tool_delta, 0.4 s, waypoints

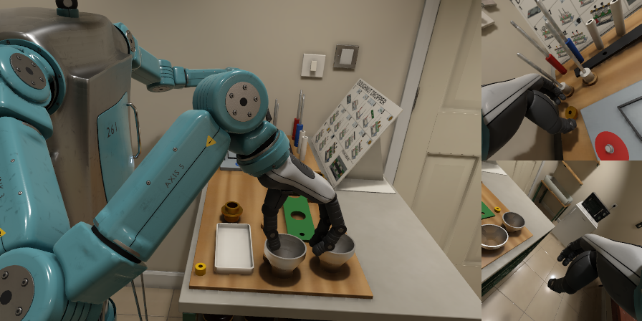R 96 308 429, -1 100 -1, 100 1 8, 42, tips 15 18 124, 21 75 125, 4 75 125. L 95 481 1408, 0 100 0, -96 0 -26, 46, tips 15 -17 124, 21 -77 125, 4 -78 125. Base. Camera 532, 3 41 91, 100 -7 0

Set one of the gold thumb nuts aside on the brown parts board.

R500500500500500500501t500500500i500500500m500500500 L500499524501501501499t500500500i500500500m500500500 B500500500
